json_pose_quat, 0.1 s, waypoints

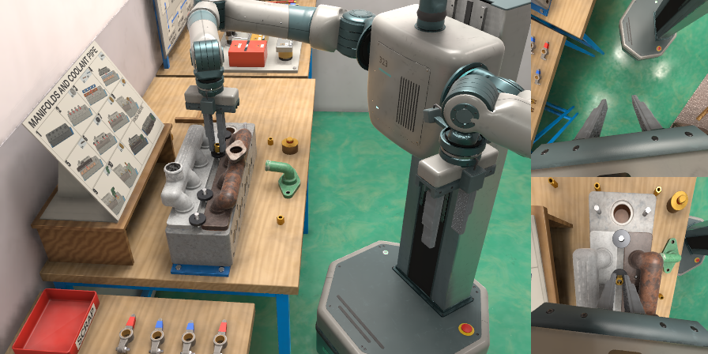R 505 -256 155, 0 0 -100, -75 66 0, 17. L 354 403 289, 0 0 -100, -100 2 0, 58. Base. Camera 955 901 970, -36 -71 -60, -88 48 -4
{"right": {"position": [0.505, -0.256, 0.155], "rotation": [0.001, -0.412, 0.911, 0.001], "gripper": 0.017}, "left": {"position": [0.354, 0.403, 0.289], "rotation": [0.000, -0.701, 0.713, -0.001], "gripper": 0.058}, "base": [0.000, 0.000, 0.000]}

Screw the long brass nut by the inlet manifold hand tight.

{"right": {"rotation": [0.000, -0.409, 0.912, 0.000], "gripper": 0.000}, "left": {"rotation": [-0.002, -0.702, 0.713, 0.001]}}
